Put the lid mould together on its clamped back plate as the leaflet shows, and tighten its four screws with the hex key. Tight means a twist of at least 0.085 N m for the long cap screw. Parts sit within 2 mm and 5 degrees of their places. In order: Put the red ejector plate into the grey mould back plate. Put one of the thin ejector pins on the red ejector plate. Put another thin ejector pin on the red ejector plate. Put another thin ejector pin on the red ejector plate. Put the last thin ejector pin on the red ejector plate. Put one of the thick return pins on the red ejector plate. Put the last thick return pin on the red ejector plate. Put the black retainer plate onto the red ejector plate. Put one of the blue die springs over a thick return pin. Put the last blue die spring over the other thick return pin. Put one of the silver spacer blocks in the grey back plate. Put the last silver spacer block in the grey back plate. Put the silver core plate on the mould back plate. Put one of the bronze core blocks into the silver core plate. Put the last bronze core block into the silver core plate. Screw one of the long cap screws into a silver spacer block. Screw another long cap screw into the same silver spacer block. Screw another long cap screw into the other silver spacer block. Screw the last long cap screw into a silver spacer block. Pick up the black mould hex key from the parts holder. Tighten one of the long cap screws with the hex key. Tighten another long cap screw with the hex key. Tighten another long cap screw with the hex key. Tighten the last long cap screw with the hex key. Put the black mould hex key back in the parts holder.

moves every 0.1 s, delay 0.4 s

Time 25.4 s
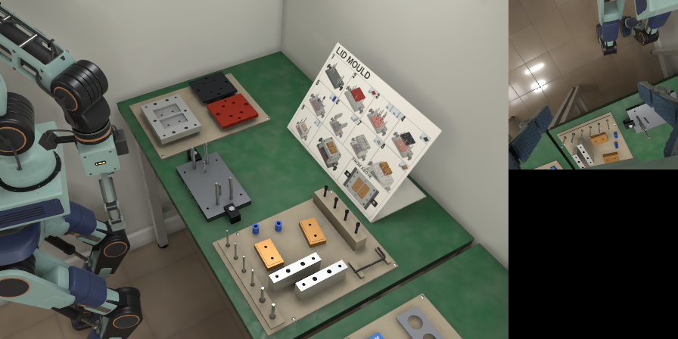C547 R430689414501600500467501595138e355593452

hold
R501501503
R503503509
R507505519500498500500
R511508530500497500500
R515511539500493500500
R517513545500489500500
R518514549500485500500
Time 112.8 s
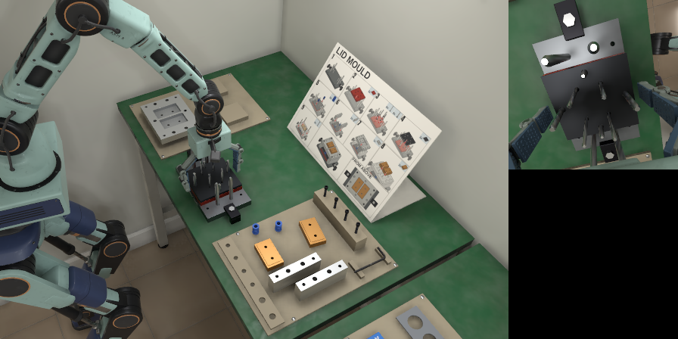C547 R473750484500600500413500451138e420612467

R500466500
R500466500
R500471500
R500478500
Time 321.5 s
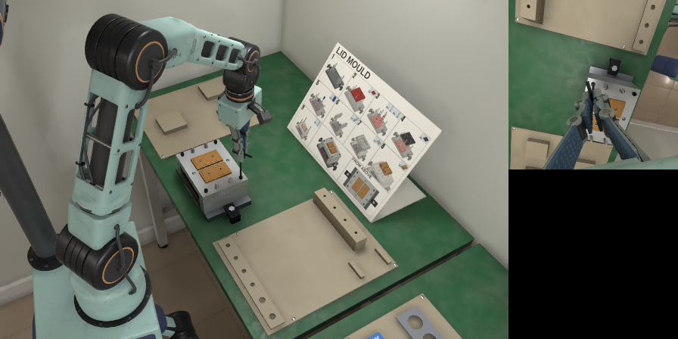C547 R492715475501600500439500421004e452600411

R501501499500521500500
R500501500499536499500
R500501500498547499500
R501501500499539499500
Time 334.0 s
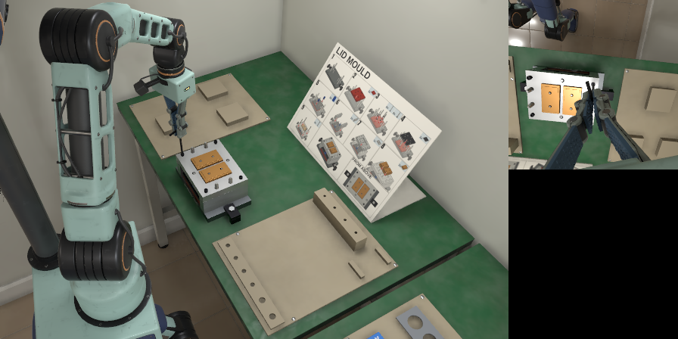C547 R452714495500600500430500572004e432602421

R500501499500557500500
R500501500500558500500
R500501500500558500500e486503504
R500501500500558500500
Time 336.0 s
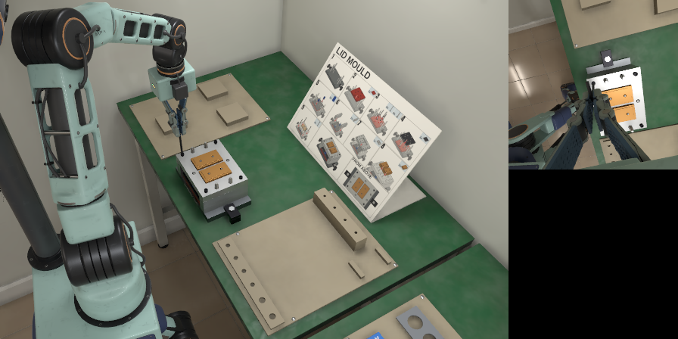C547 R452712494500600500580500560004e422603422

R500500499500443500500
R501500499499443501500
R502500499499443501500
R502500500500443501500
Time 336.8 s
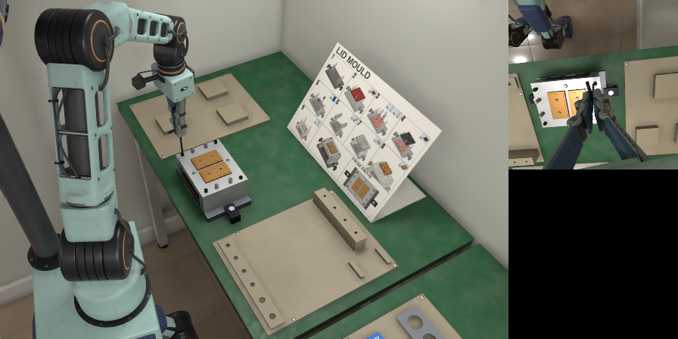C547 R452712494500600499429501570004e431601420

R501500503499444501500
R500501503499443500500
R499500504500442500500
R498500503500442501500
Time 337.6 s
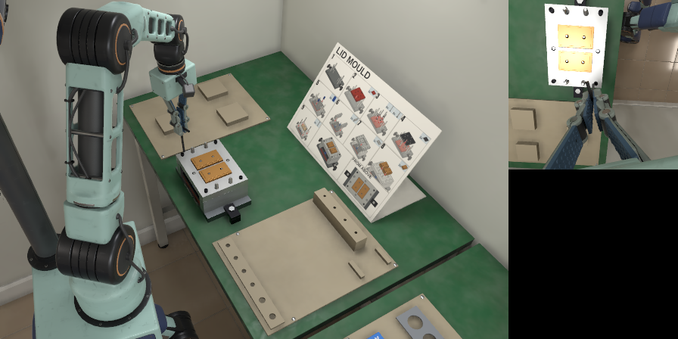C547 R452712496502600500442501418004e439602420

R496500499500445501500
R498500499500458501500
R499500499500474500500
R499500499500488500500
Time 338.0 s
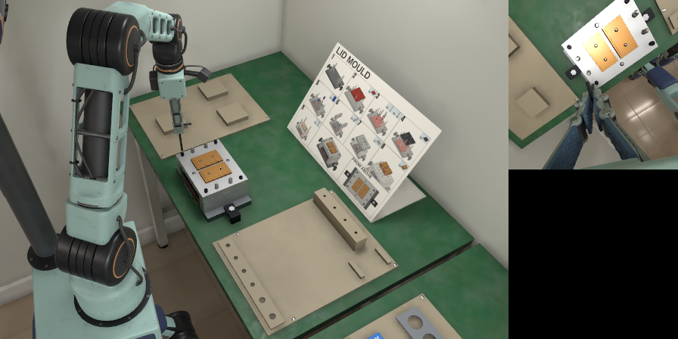C547 R451712497501600500525500403004e442602419

R499500500500496500500
R500500500
hold
R500500499
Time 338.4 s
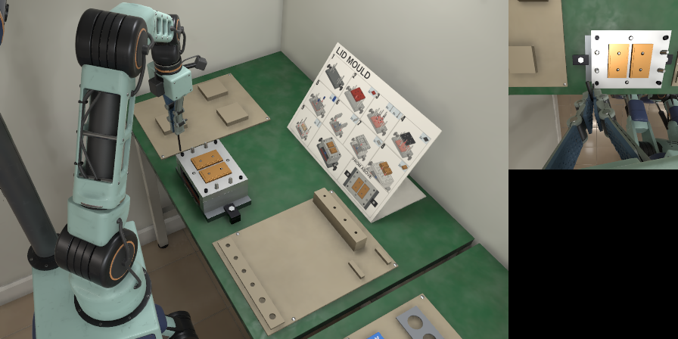C547 R450712496501600501572500430004e445602418

R503500496500498500500
R505501494500497500500
R504501495
R501502499
R500504500
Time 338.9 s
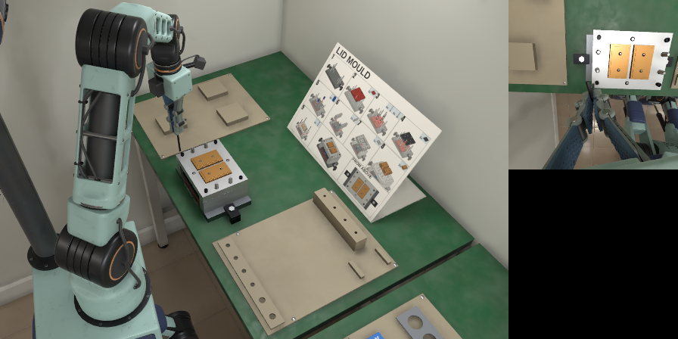C547 R450712496501600501573500431004e445602418

R500505500500501500500
R500504500500505500500
R500502500500513500500
R500502500500532500500
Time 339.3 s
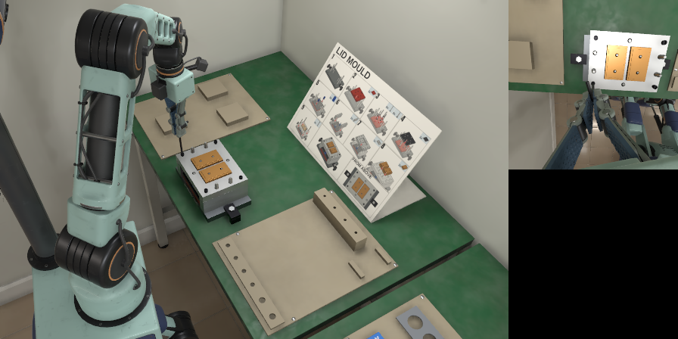C547 R451713494501600501575500433004e446601417

R500502500500549500500e488500502
R500502500500556500500
R499502500500557499500
R499502500500558499500
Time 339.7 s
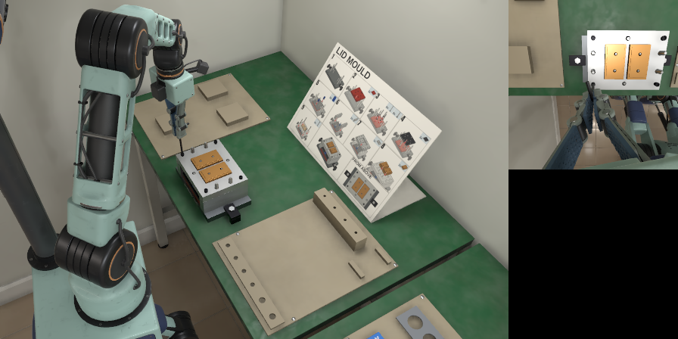C547 R452714495501600501568500426004e446601418

R500502500500558500500
R500502500500559501500
R500502500500558500500
R499502500500558499500
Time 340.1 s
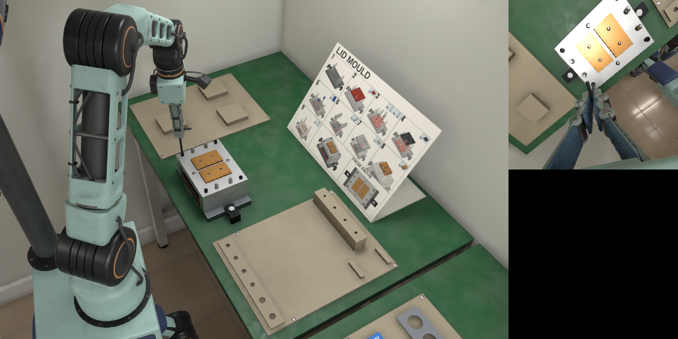C547 R451714495501600501496501400004e441601418

R500502500500558499500
R500502500500558500500e488501505
R500502500500558500500
R500502500500559500500
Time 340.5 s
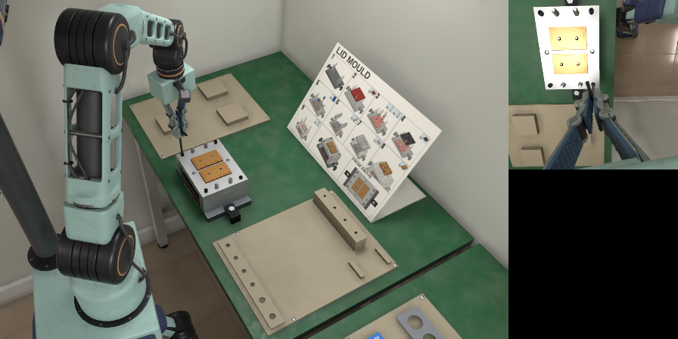C547 R451714495501600501420501439004e438601419

R500502499500558500500
R500502499500558500500
R500502500499559499500
R500502500499558499500
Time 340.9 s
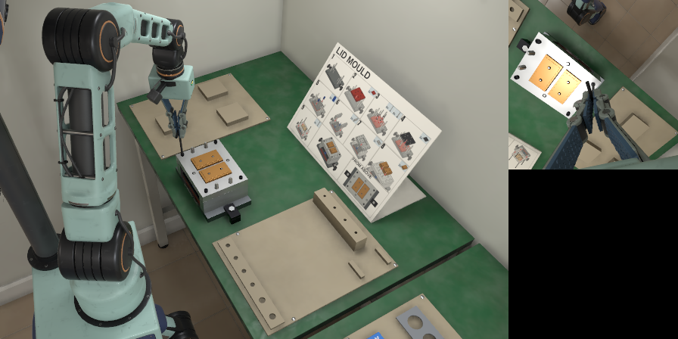C547 R451714495501600500402501522004e433601420

R500502499500558499500e487503504
R500502499500558499500
R500502499500559499500
R500501500500559500500
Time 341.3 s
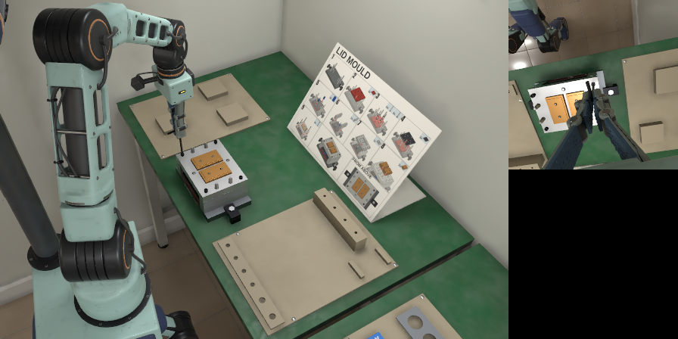C547 R452714495501600500454501589004e430602422

R500501499500558500500
R500501500500558499500
R500501500499554499500e483505505
R500501500499533500500
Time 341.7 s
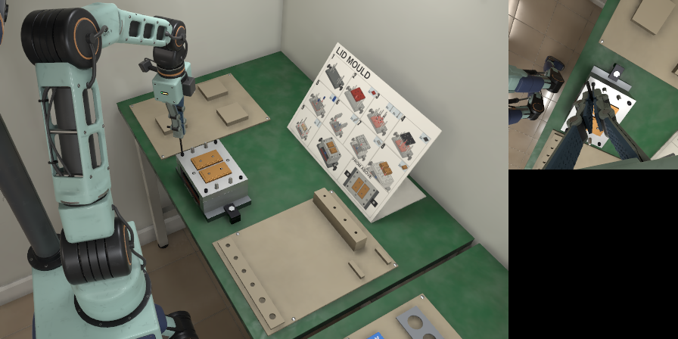C547 R452714495500600500539500592004e425603423

R500501500500511500500
R500501499500502499500
hold
R500501500
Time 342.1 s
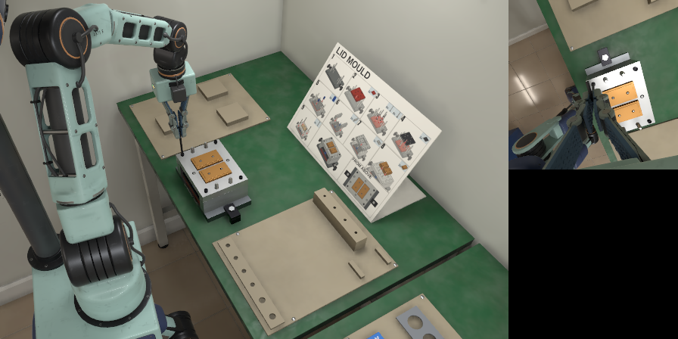C547 R452714495500600500595500531004e419604424

hold
R500501500499495500500
R500500500500491500500
R500498499500492500500
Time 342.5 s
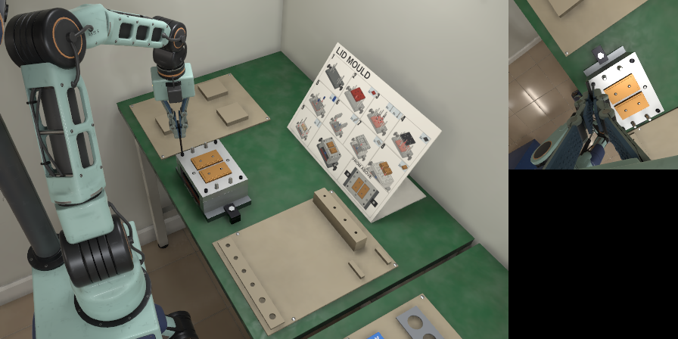C547 R452714495500600500598500521004e418605424

R500495499500494501500
R500495500499482501500
R500497501499466500500
R500499500500454500500
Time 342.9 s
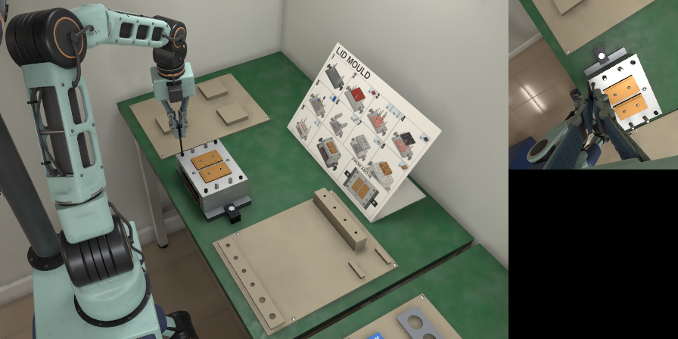C547 R452714495500600500596500527004e418605424

R499499499500447501500
R500499499500444501500
R500500499500443501500
R500500499500443501500
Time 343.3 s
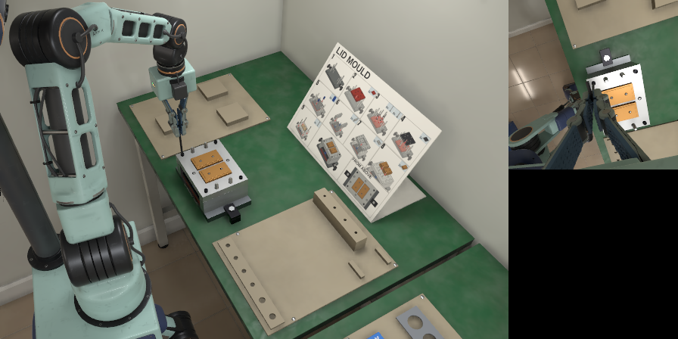C547 R452713495500600499584500554004e421604423

R501500499500444501500e507499498
R501500499499443501500
R501500499499442500500
R502500500500442500500
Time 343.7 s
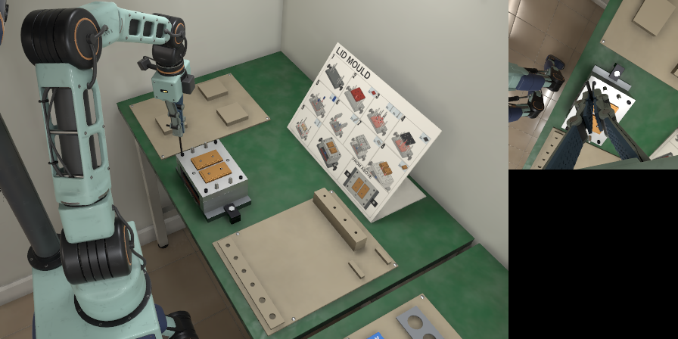C547 R451712494500600499516501599004e426602421

R502500501500443501500
R503500502500442501500
R502500502500443501500
R501500502500442501500
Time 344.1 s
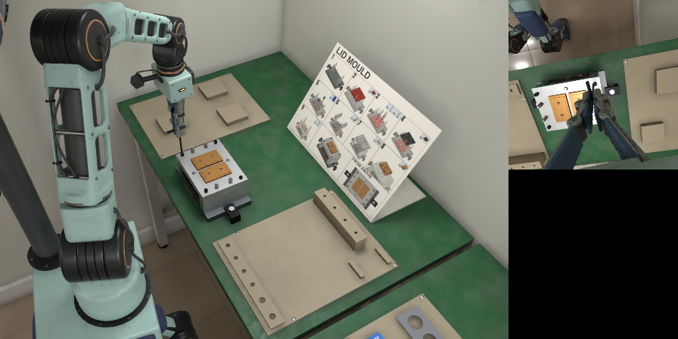C547 R452712494501600499435502576004e430601420

R501500503500442500500e506500501
R500500504500442500500
R499500503499442500500
R498500503499443501500
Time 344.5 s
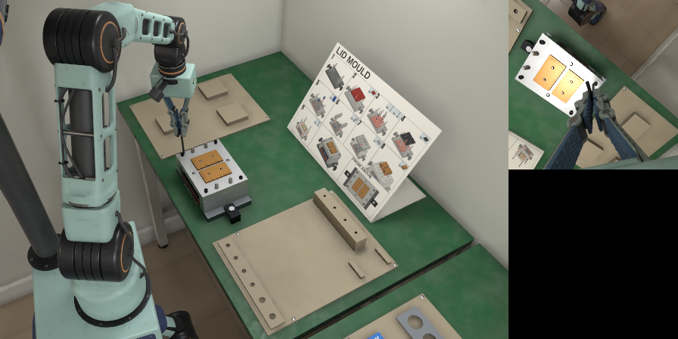C547 R453712494501600500400501500004e435601419

R497500503500442501500
R496500502500443501500
R496500501500444501500
R496500500500442501500e506501499
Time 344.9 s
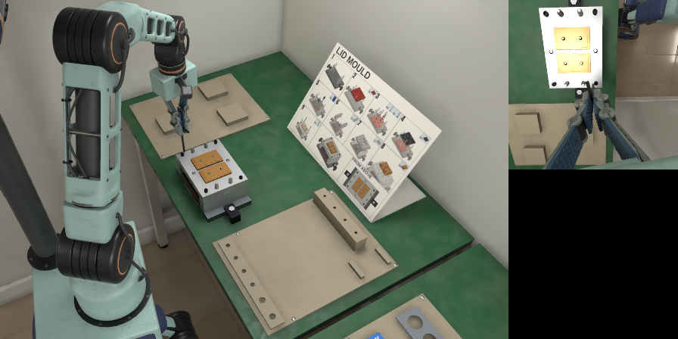C547 R453712496502600500435501424004e438601420

R497500499500446501500e504500498
R497500499500458500500
R498500499500474500500
R499501499500487500500
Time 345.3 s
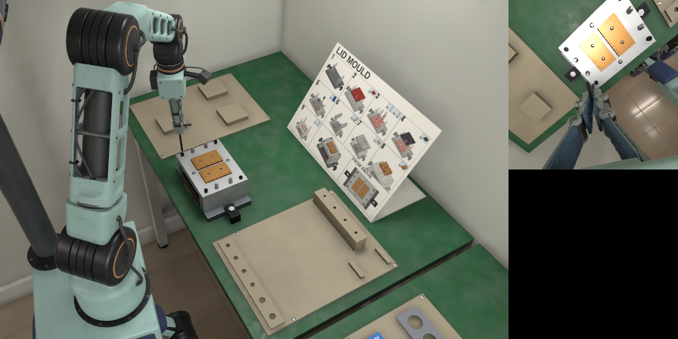C547 R451712497501600500517500402004e443602419

hold
R500500500
R500500500500500500500
hold
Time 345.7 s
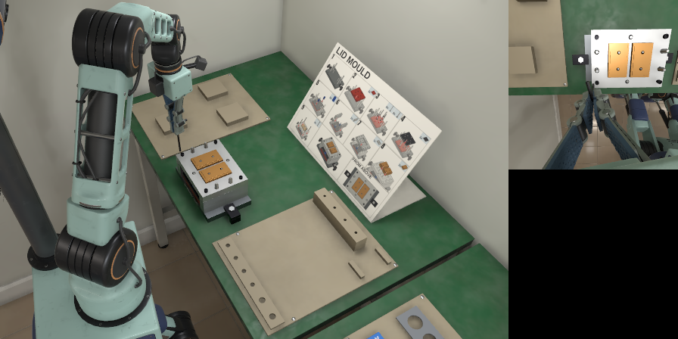C547 R450712496501600500572500430004e444602419

R503500497
R505500494500499500500
R504500495
R501501499
R500504500
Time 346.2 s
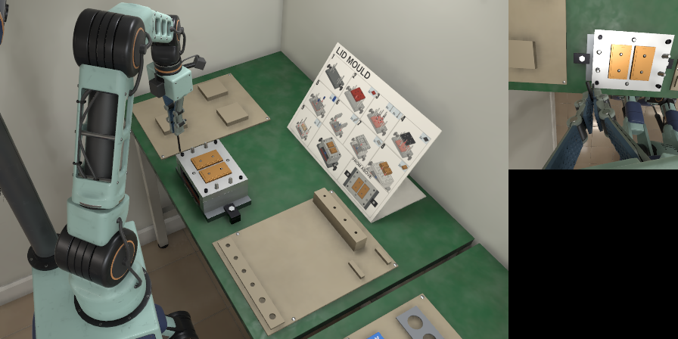C547 R450713496501600500574500433004e444602419

R500506500500501500500
R500504500500506500500
R500501500500513500500
R500501500500531500500
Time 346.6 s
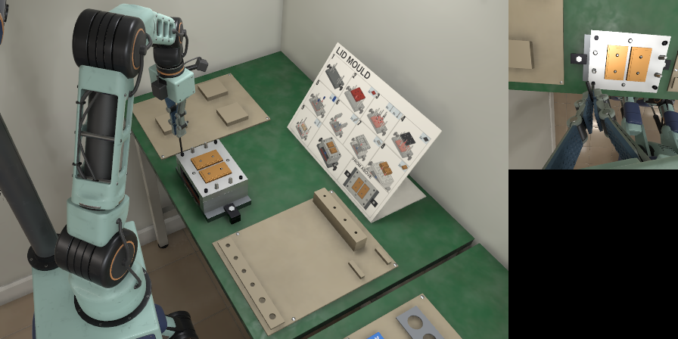C547 R451713495501600501575500434004e445601417

R500501500500549500500
R499501500500556499500
R499501500500558499500
R500501500500557500500
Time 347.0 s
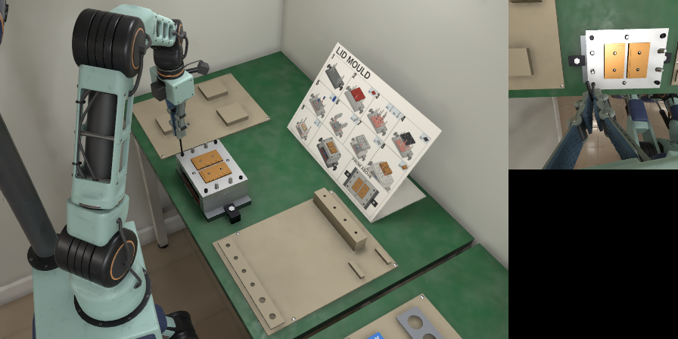C547 R452714495501600501563500423004e445601418

R500501500500557500500
R500501500500557500500e488500503
R499501500500558499500
R499501500500558499500
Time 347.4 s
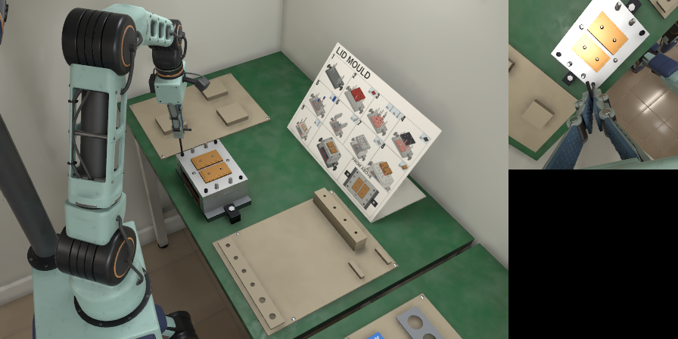C547 R451714495502600501484501401004e441601419

R500501500500558500500
R500501500500557500500
R500501500500557500500
R500501500500557499500
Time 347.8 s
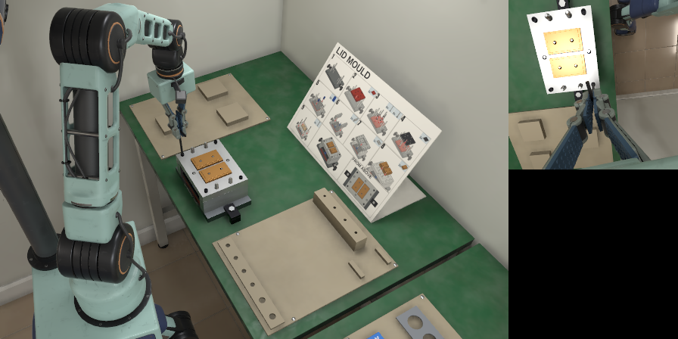C547 R451714495502600500414502448004e436601420

R500501500500558499500
R500501500500557500500e488502504
R500501500500558500500
R500501500500557499500
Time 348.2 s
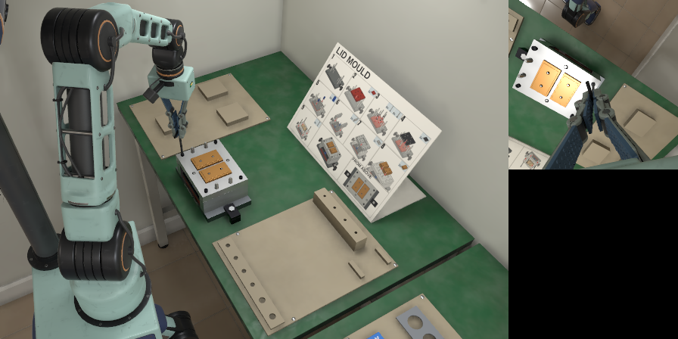C547 R451714495501600500405501533004e433602421

R500501499500557499500
R500501499500558499500
R500501500500557500500
R500501500500558500500e486504505
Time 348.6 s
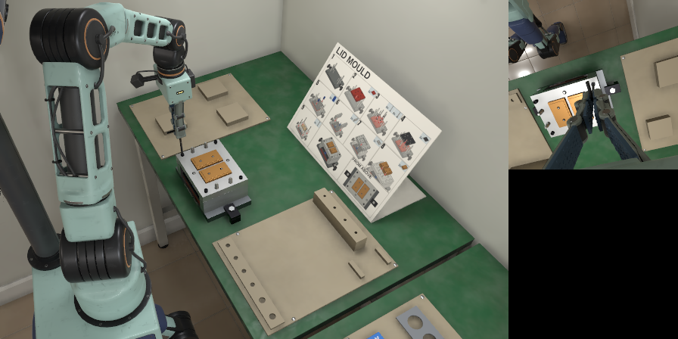C547 R452714495501600499464501593004e428602422

R500501500500558499500
R500501500500558499500
R500501500500553499500
R500501500500533500500
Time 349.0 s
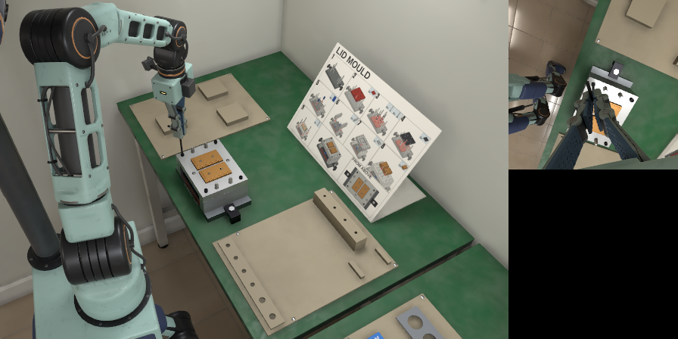C547 R452714495500600499548501588004e424603423

hold
hold
hold
R500500500499495500500
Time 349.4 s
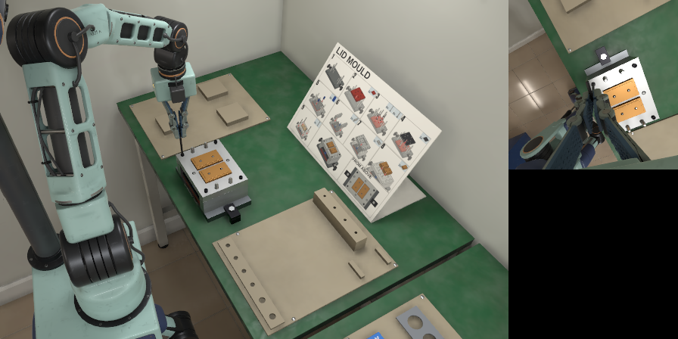C547 R452714495500600500596501526004e418605424

R500499500499491500500
R500497500500493500500
R500495499500494500500
R500495500500482500500
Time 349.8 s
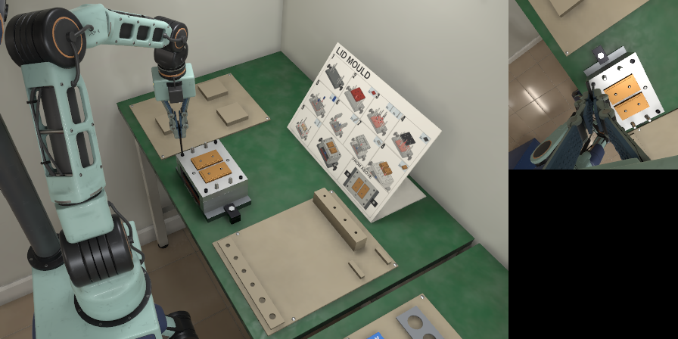C547 R452714495499600500597501523004e418605425

R500497501500466500500
R500499500500454501500
R499499499500446501500
R499499499500443501500e509498496
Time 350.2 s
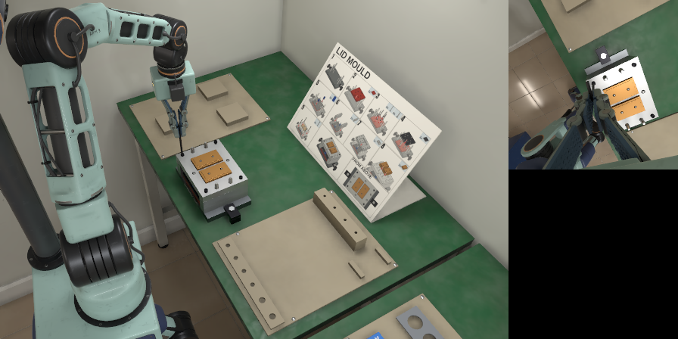C547 R452713495500600499593500536004e418604424

R500500499500443501500
R500501499499443501500
R501500499500443500500
R501500499500443501500
